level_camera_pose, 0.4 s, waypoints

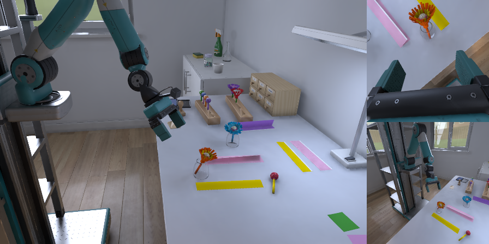R -34 391 793, 54 80 -26, -43 0 -90, 94. Camera 543, 0 42 91, 100 0 0
R492598448554580474457500410094

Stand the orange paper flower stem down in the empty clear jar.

done
